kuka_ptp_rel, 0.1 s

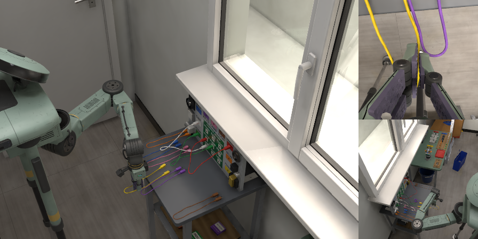R joints -32 88 91 141 -87 -91 -100, 466 -193 779, 0 0 -100, -16 -99 0, 1. Torso joints 618. Base. Camera -63 -1390 2361, 39 63 -68, 84 -54 -1

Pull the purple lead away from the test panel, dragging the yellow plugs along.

GRIP(20.1)
